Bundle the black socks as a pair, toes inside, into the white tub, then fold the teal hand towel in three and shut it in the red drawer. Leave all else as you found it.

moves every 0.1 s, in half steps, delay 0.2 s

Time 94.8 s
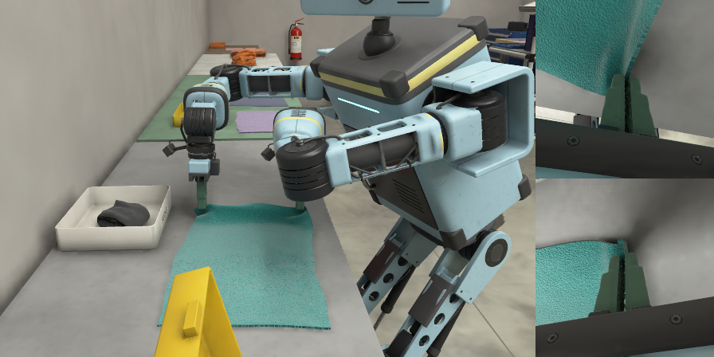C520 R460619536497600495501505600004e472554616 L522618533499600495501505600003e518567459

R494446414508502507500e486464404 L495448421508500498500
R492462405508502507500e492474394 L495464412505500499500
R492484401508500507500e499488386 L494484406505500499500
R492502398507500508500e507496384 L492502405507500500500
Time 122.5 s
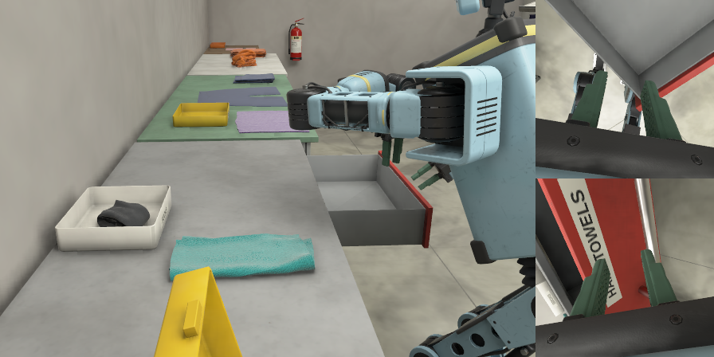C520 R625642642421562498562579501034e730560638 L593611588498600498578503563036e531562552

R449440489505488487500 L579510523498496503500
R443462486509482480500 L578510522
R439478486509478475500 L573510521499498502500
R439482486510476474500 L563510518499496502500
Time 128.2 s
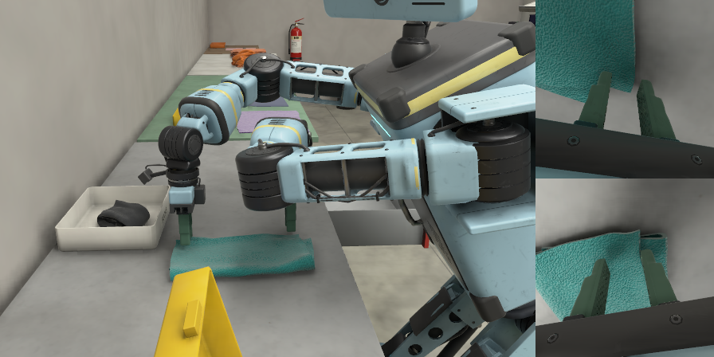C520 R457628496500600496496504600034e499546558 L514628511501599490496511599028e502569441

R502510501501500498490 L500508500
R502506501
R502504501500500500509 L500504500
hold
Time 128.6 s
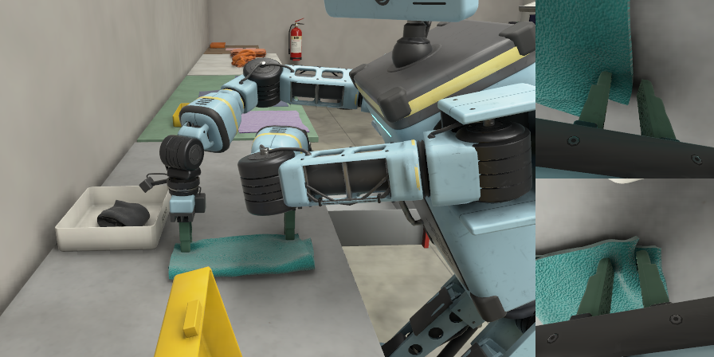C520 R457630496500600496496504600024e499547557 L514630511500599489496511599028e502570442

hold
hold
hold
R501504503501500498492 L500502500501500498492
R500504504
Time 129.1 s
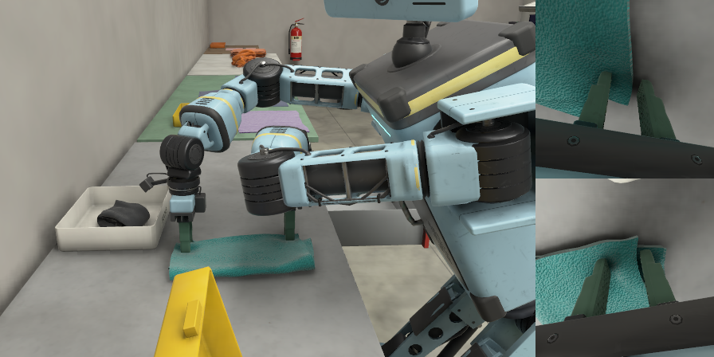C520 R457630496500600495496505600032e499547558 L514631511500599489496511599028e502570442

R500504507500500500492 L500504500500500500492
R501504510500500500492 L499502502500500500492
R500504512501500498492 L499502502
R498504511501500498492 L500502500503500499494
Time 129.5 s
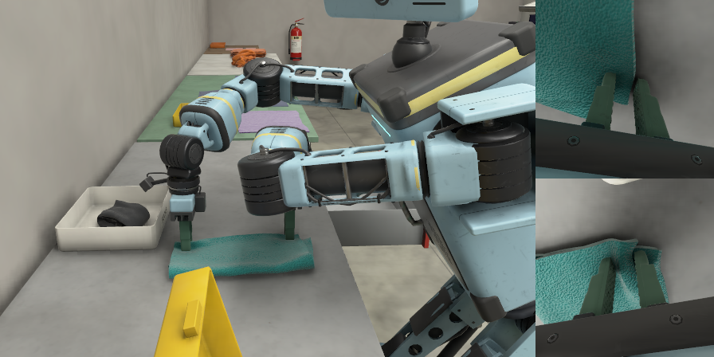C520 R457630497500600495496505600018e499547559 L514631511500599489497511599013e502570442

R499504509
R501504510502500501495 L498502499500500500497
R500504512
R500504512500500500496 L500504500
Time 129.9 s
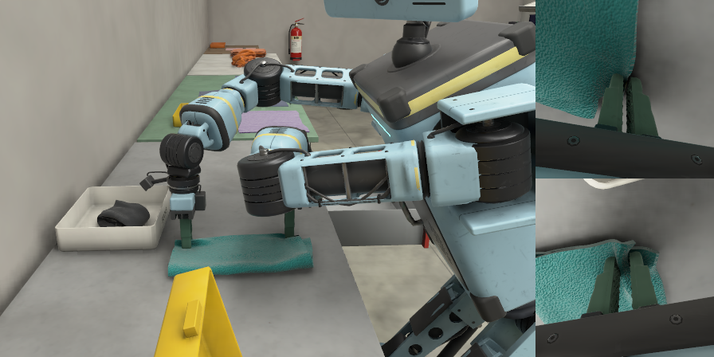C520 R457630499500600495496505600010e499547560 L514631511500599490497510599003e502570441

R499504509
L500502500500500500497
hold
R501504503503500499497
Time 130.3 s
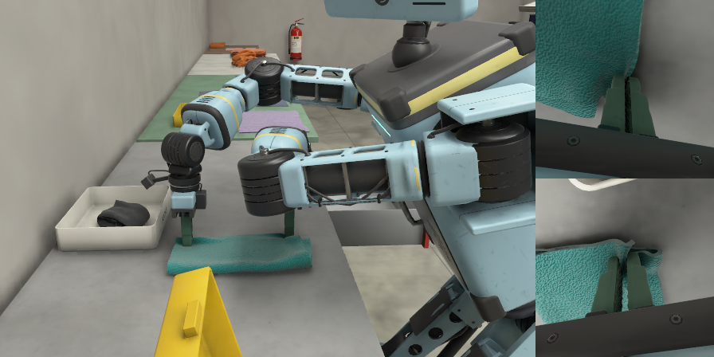C520 R457630500500600495496505600007e499547561 L514631511500599490497510599003e502570441

hold
R499504502501500498497
hold
hold
R500492496 L500488488
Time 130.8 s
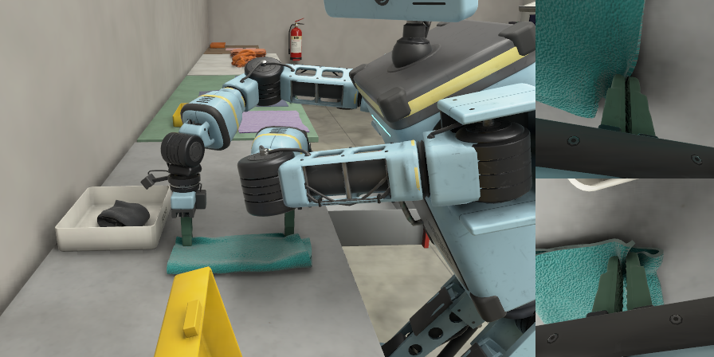C520 R457630500500600496496505600006e499547561 L514631511500599490497510599003e502570441

R503478488502500501500 L502470476
R503460474 L503448463
R503448467 L503434451498498499500
R503454474 L504442456
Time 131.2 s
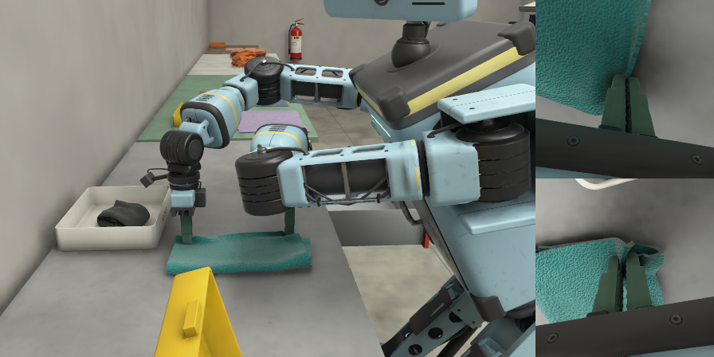C520 R457627498500600496497504600006e499545560 L514626508500599490497510599002e500567437

R503468483 L504460470
R501484491 L501480487
hold
hold
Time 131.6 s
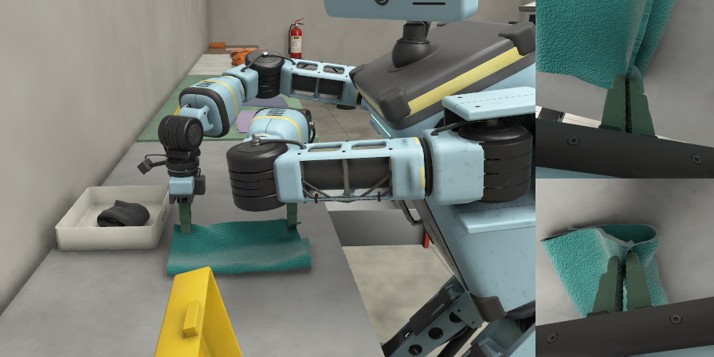C520 R458618493500600496496504600006e499541557 L514615499500599489496511599002e498562430

hold
hold
hold
hold
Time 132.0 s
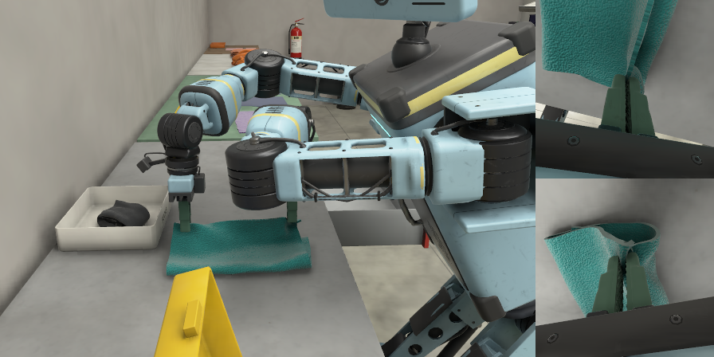C520 R457618493500600496496504600006e499541557 L514615499501599489496511599002e498562431

hold
hold
hold
hold
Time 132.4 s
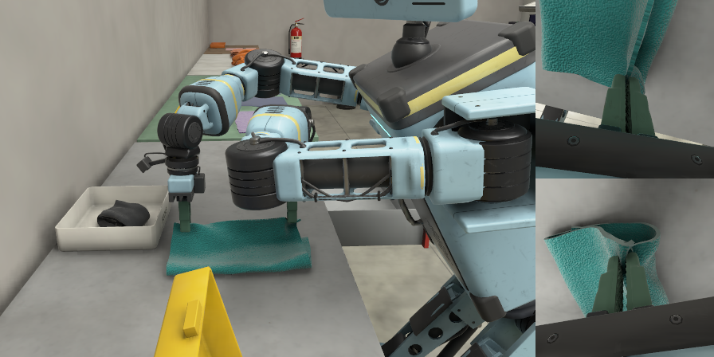C520 R457618493500600496496504600006e499541557 L514615499501599489496511599002e498562431

hold
hold
hold
hold
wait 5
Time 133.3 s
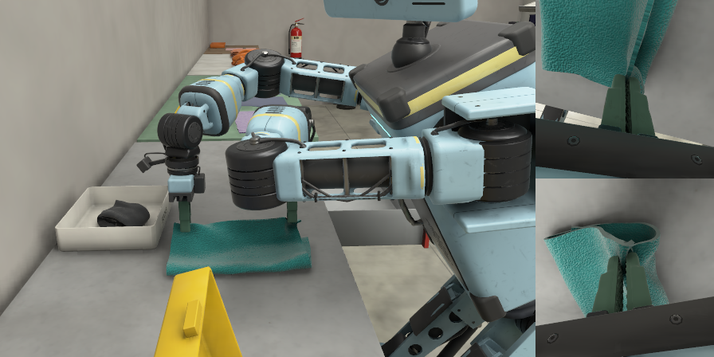C520 R457618493500600496496504600006e499541557 L514615499501599489496511599002e498562431

hold
hold
R500506504
R500514512e501498505
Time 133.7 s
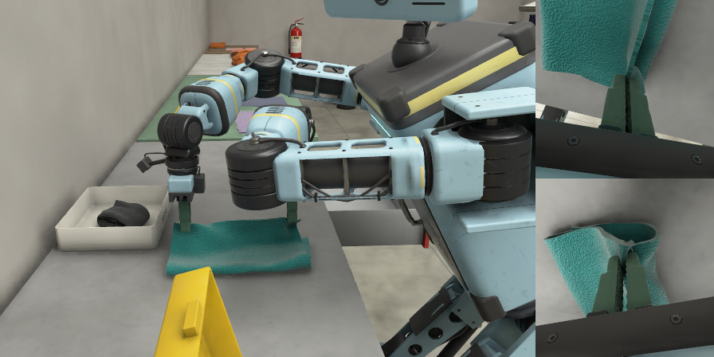C520 R457618493500600496496504600006e499541557 L514615499501599489496511599002e498562431

R501526519
R499532522
R498534524
R499532522
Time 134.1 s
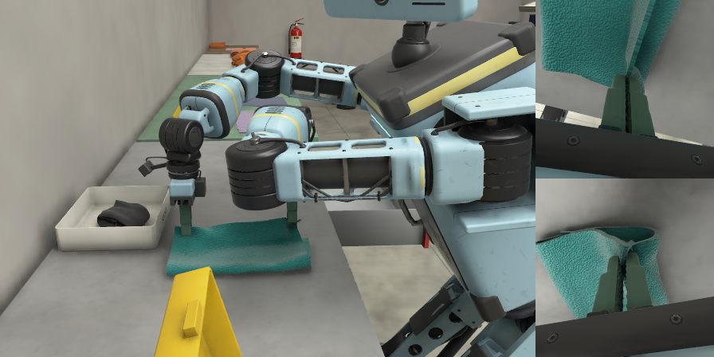C520 R458623497500600496496504600006e499543559 L514615499501599489496511599002e498562431

R498524515
R499516509
hold
R499502502
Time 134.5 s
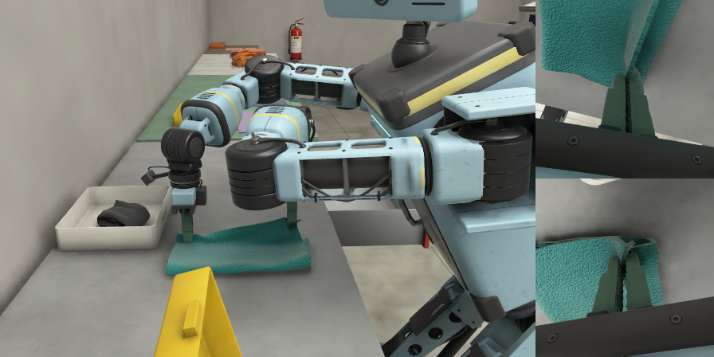C520 R457628500500600496496504600006e500546561 L514615499500599489496511599002e498562431

hold
hold
R500502500500500500511
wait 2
R500500500
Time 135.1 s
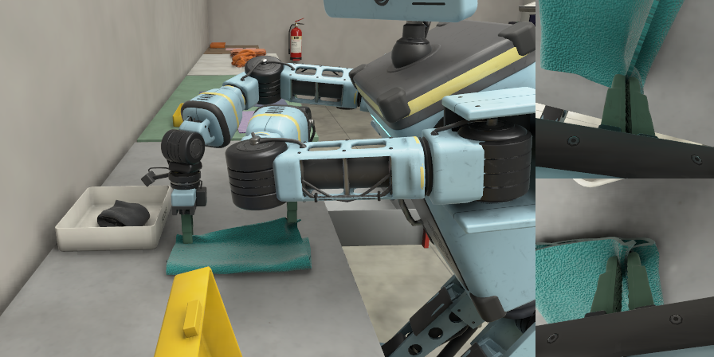C520 R457629500500600496496504600017e500546562 L514615499501599489496511599002e498562431

hold
R500498500
R500496500
R500496500
R500496500
hold
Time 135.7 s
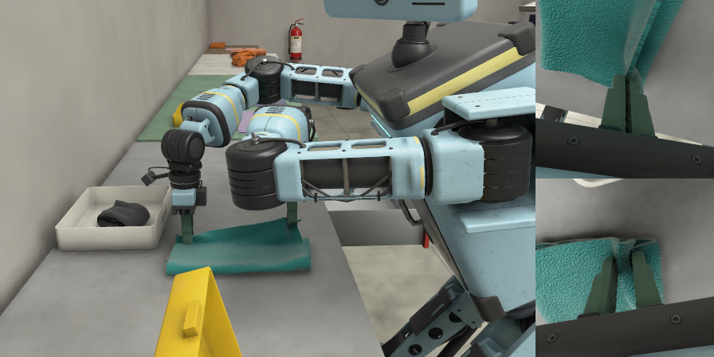C520 R457628500500600496496504600017e500546562 L514615499501599489496511599002e498562431

hold
hold
R500498500500500500492
R500496500
hold
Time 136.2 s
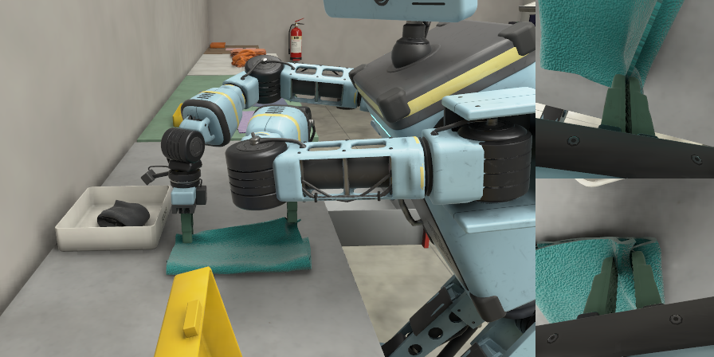C520 R457628500500600496496504600017e500546562 L514615499501599489496511599002e498562431

R500500500500500500496
hold
hold
R501492494
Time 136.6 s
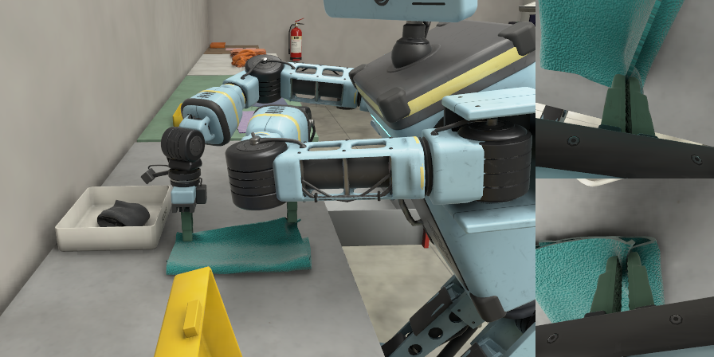C520 R457627500500600496496504600009e500545562 L514615499500599489496511599002e498562431

R501480487500500500497
R501466475500500500497
R502460469500500500497
R503466471500500500497e499474478
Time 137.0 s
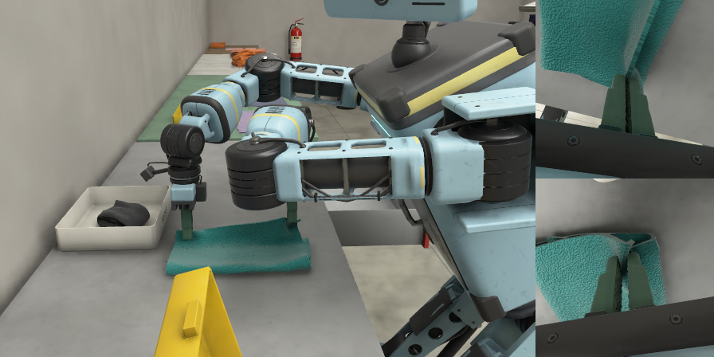C520 R457623497500600496497504600008e499544560 L514615499501599489496511599002e498562431

R501476482500500500497e499484486
R501488491500500500497e500492493
R499496497500500500497e499500497
R500502500e500502500
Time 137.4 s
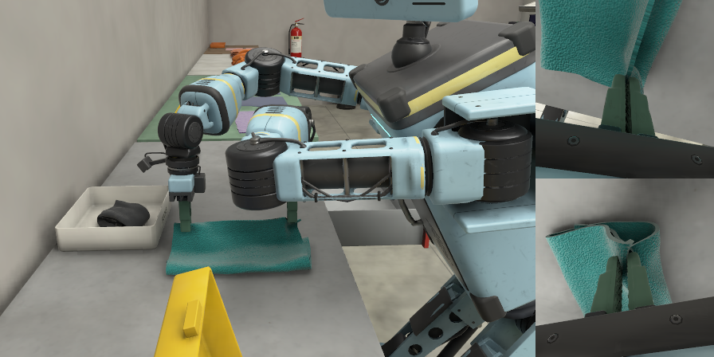C520 R458617493500600496497504600008e499540557 L514615499500599489496511599002e498562431

hold
hold
L496490486503500499500
R501500498502500501500 L493474468507500500500
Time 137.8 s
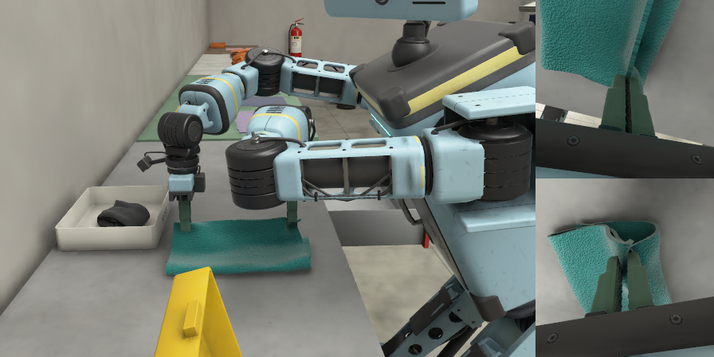C520 R458618493500600496496504600008e499540557 L514615499501599489496511599002e498562431

R502500497504500500500 L489456447512500500500
R504500493504500500500 L484444428513500501500
R504498493504500500500 L479444416511500502500
R505496491 L479452412507500500500
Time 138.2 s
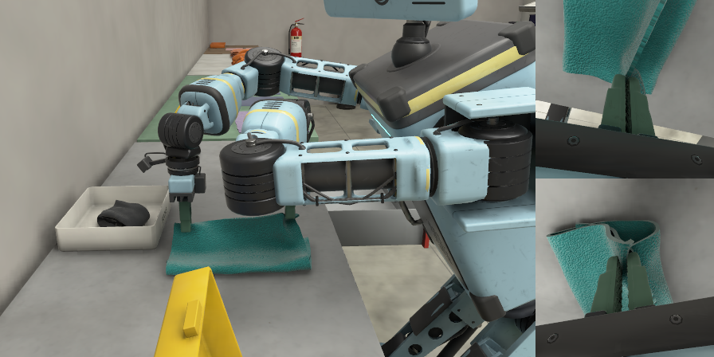C520 R458618492500600498497502600008e499540556 L512606489500600497496503600002e496559416

R504494489 L482470411
R505494484 L489490420
R503496488 L503516451
L513536489
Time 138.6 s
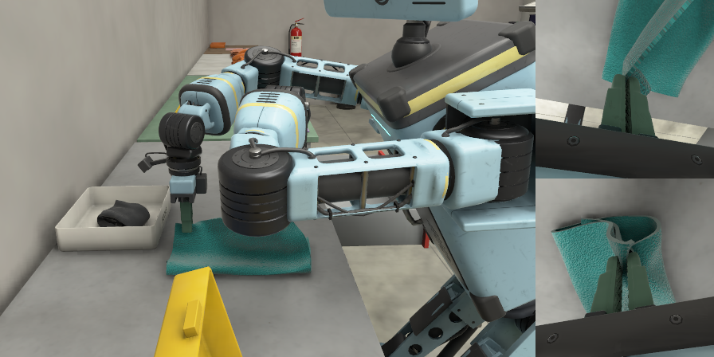C520 R459616490500600500496500600008e499539553 L508600470500600501496499600002e498557394

R499506506 L521548535497500501500
R497514517497500501500 L527550569496500500500
R495520525493500500500 L524548578493500500500
R496520528488500500500 L519548575488500500500
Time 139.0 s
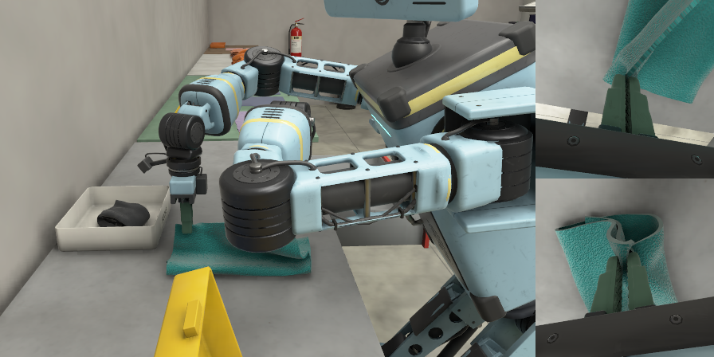C520 R459618490500600499496501600008e499540554 L513609475500600499496501600002e497562401

R498522524487500499500 L516546569488500500500
R496524523488500500500 L511546564491500499500
R497528521491500499500 L508544558493500500500
R498528520e503514515 L506542550
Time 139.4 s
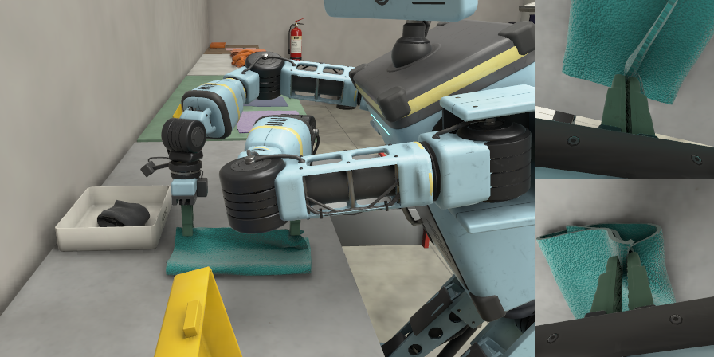C520 R458623496500599490497510599008e500544563 L516619491501599490496510599002e497566422

R496524514e501504505 L501532538
R497516510e501504503 L500520523
L501510510
hold
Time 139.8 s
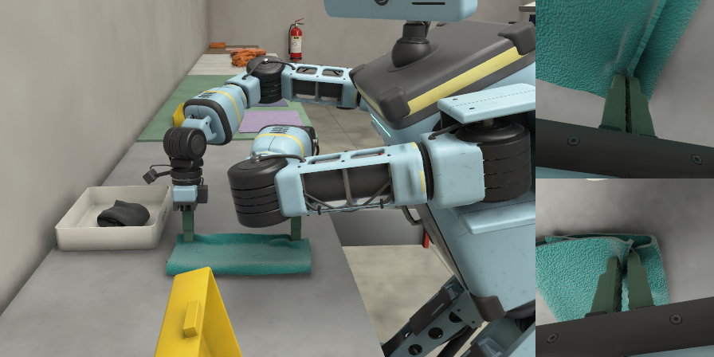C520 R458628499500599488496512599008e501547565 L517626499500599488496512599002e499570431

L500502500
hold
R500502500500500500517 L500502500498500499523
hold
R500500500
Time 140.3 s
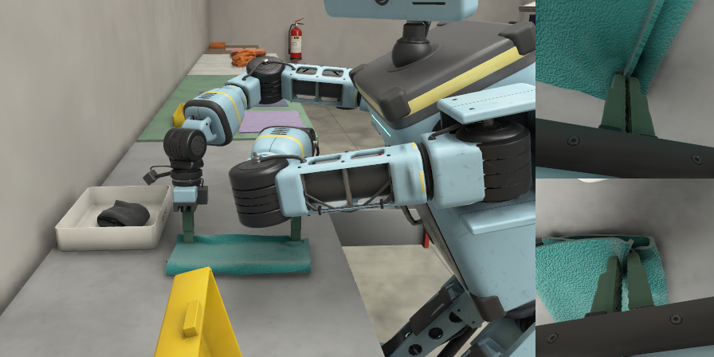C520 R458628499500599488497512599009e501547565 L517627500500599488496512599002e499570432

hold
R499498502 L499498502
R498490511 L500490512
R500478521 L500480521
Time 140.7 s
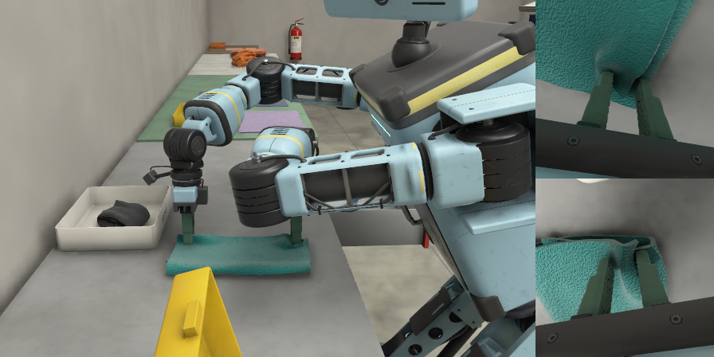C520 R458628499500599488497512599025e501547565 L517627500501599488496512599025e499570432

R508456526502502501500 L502462529503502499500
R516440525502504501500 L504450530503504499500
R520446518503506499500 L508462523503508499500
R522466510505506499500 L508482518504508500500
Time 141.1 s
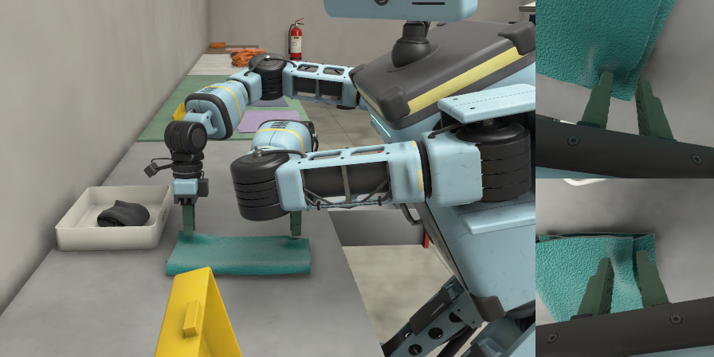C520 R459621504500599489497511599025e503542571 L517621504501599489497511599025e500566437

R513484505 L504494509
hold
hold
hold
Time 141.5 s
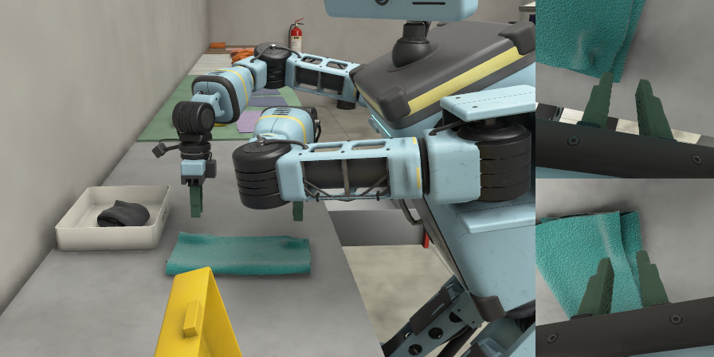C520 R462614506499600491501509600025e504538573 L518617507500600491501509600025e500565438

R498514499500502500529 L498510496500500500527
R495536497 L494528487500502500500
R493556496501504498500 L490542478
R492568498 L487550474503502499500
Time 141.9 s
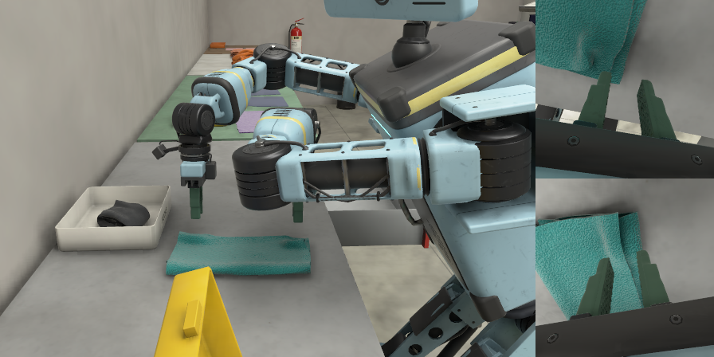C520 R462618506500600491501509600040e504541572 L518620506500600491502509600043e500566437

R494562499502502501500 L490548481503502499500
R497548498 L494540490
R498530499 L499528497
R500516500
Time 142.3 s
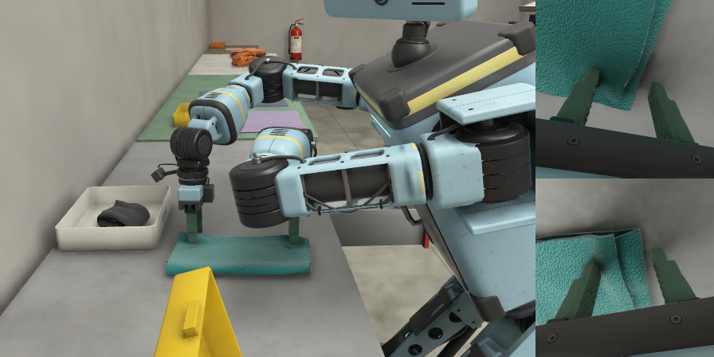C520 R460631505500600492503508600054e502548569 L516630502500600492503508600052e500571432

L500506500
R502508501 L500504500
R501506503
hold
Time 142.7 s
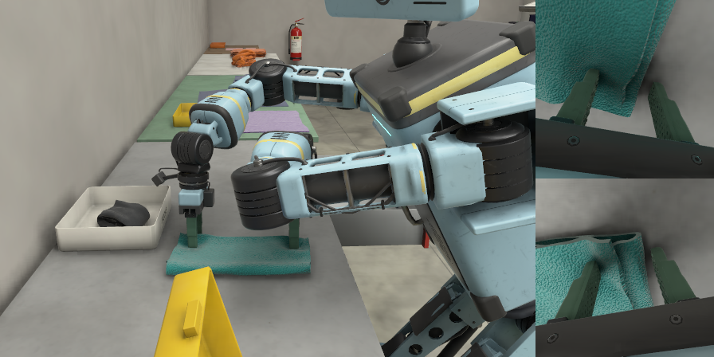C520 R460631505499600491503509600054e502549570 L516630502500600491503509600052e500571432

hold
R500508500503500499492 L500504500502500501492
R500506500
R502506501501500498492 L498504499501500498492
R501506505501502498492 L499504502501500498492
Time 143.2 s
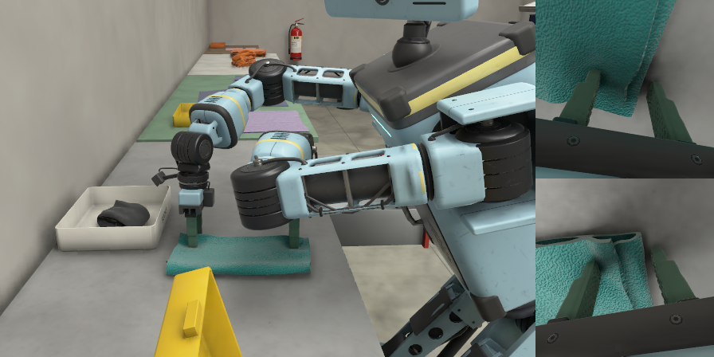C520 R460631505499600491503509600046e502549570 L516630502499600492503508600045e500571432

L499504502502500501492
R500506504503500499492 L499504502502500501492
hold
R500506504503500499492 L499506502501500498492
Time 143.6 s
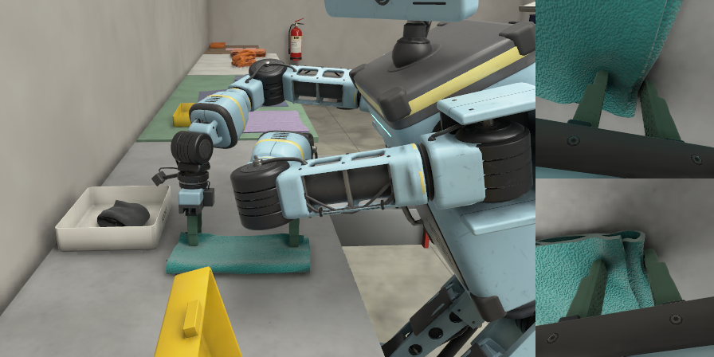C520 R460631505500600491504509599032e502549570 L516630502500600492503508600030e500571432

hold
R500506504503500499492 L501504503500500500492
hold
R500508504503500499492 L499506502503500499492
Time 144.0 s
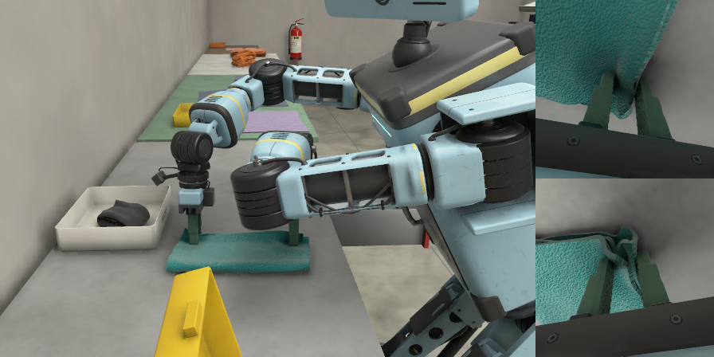C520 R461630505500600491504509600019e502549570 L516630502500600491504509600017e500571432

hold
R500506504500500500494 L500504500500500500494
hold
hold
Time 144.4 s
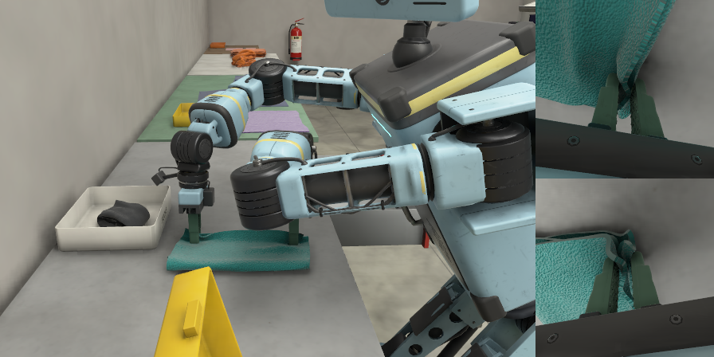C520 R461630505500600491504509600012e502548570 L516630502500600492504508600012e500571432

R498506503503500499495
L499504502501500498495
hold
hold
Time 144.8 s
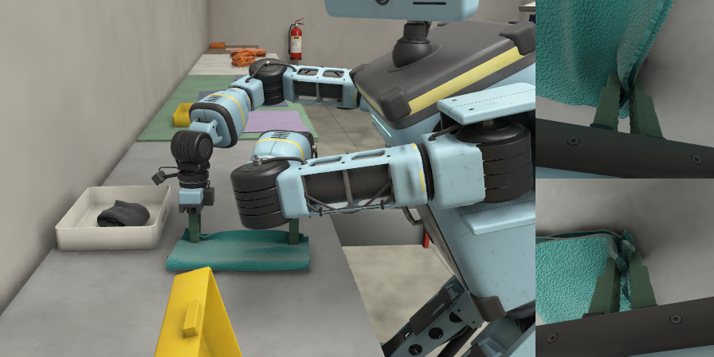C520 R461630505500600492504508600011e502548570 L516630502500600492504508600011e500571432

hold
R498494499 L499492497
R499480495 L500478493
R499456490502500501492 L499458486502498501500
R500436484 L499438481
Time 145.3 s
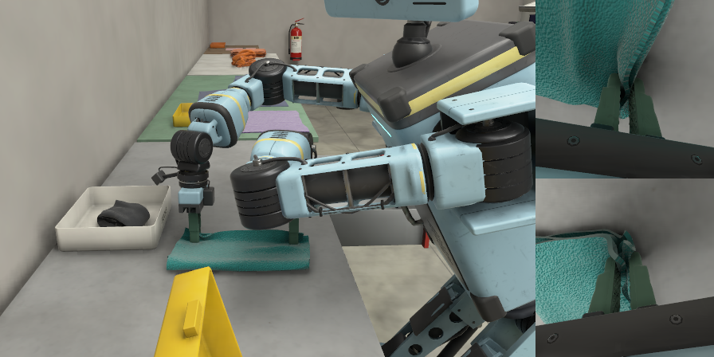C520 R460629505500600492504508600010e502547569 L516628502500600492504508600010e499570431

R499420481503498499497 L502420480502500501500
R501412482505498499500e499450481 L501412482504500500500
R500404484507500500497e504442477 L500406484507500500500e491438476
R499404486509502501497e504446477 L499404481507502500500e493424473
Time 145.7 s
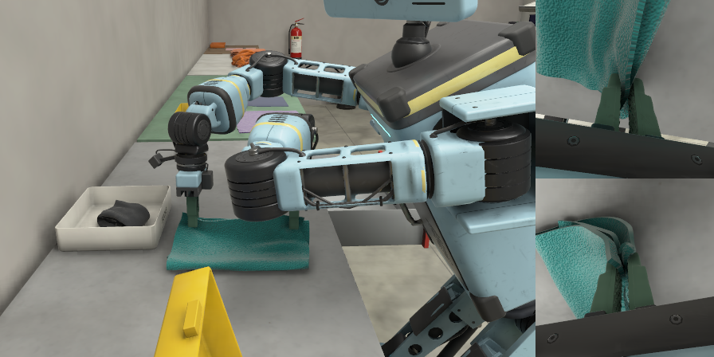C520 R460614502500600494503506600009e502539567 L516613498499600494503506600010e497562426

R498420492507508500500e505456480 L495420476505508499500e496442467
R497444498505516499500 L490444469504516498500
R492470507503526499500 L483468461503526499500
R490486510500532500500 L479486453500532500500
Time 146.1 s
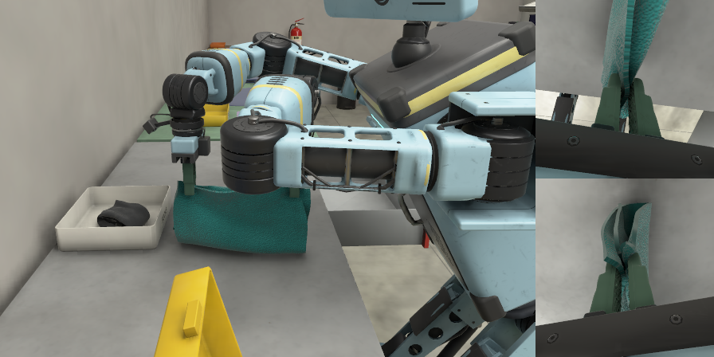C520 R460596499500600500508500600009e503529563 L515595493500600499508501600010e496550419

R490494513500536500500 L473496450500534500492
R492496514500536500500 L471496451500536500500e505486447
R495496513500536500500 L471496451499536502500e508472447
R497496512500536500500 L470496453499536502500e509480445
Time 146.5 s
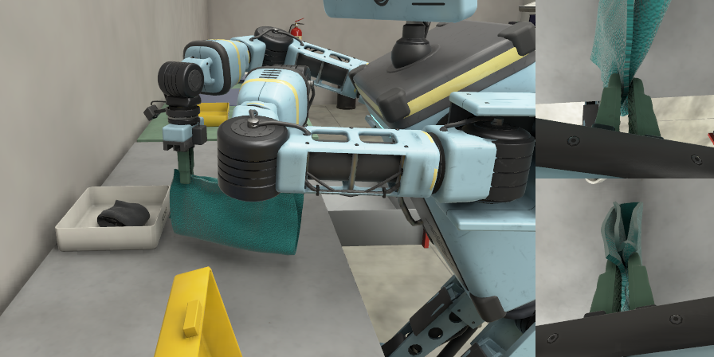C520 R458593501500600500532500595009e504528564 L510592483500600501531499595009e496549407

R500496512500536500497 L469496454498536499500e508498454
R502496508500534500497 L467496458498534499500
R501496505500526500497 L473496466499526502500
R500498504500518500497 L482498478499518502500
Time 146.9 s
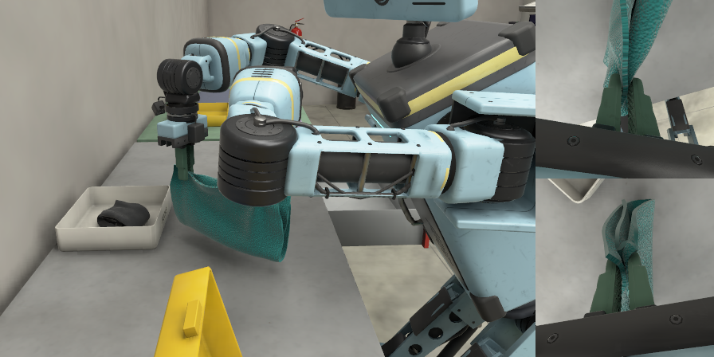C520 R457592504500600500556500583009e505527565 L503591473500600500555500583009e498547396

R501498503500510500497 L492498491500510500500
R500500500500504500497
R500500500500500500497 L500500500
R500500500500500500497
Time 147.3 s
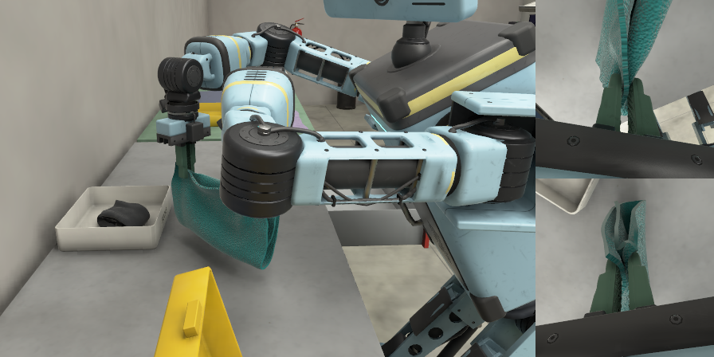C520 R458591505500600500565500576009e505526565 L500590469500600500564500576009e499547393

R500500500500500500497
R500500500500500500497
hold
hold
